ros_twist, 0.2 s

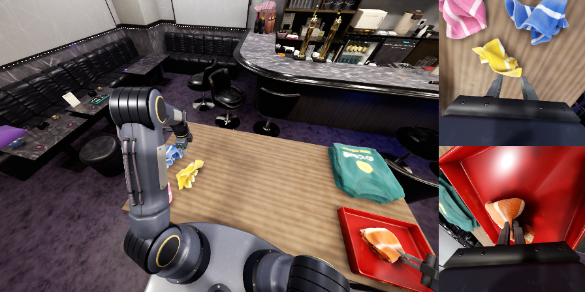R 276 -702 63, 56 26 -79, -83 16 -53, 8. L 491 319 193, 0 0 -100, 98 19 0, 40. Base. Camera 47 17 820, 63 16 -76, 25 -97 0

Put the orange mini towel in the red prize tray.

right_twist: {linear: {x: -0.010, y: 0.000, z: -0.015}, angular: {x: -0.11, y: 0.01, z: 0.01}}
right_gripper: {position: 0.006}
left_twist: {linear: {x: 0.000, y: 0.000, z: 0.000}, angular: {x: 0.00, y: 0.00, z: 0.00}}
left_gripper: {position: 0.040}
cmd_vel: {linear: {x: 0.000, y: 0.000}, angular: {z: 0.00}}
